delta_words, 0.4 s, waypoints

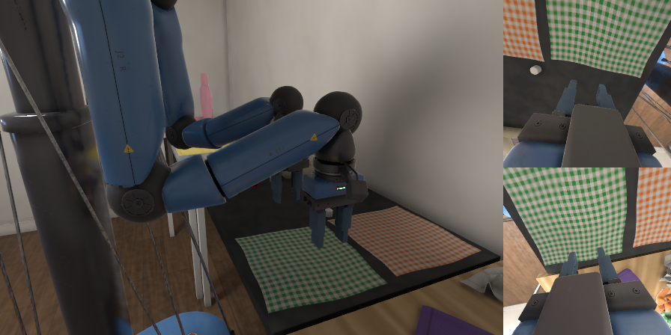R 140 293 462, 3 100 2, 96 -3 29, 39. L 82 293 648, 3 100 1, -95 3 -30, 40. Base. Camera 1151, 0 32 95, 100 1 0

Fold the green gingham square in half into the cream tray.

R left 8 down 19 near 43 tipnear 1 tipleft 1 L left 6 down 18 near 44 tipnear 1 tipleft 2 B500500500
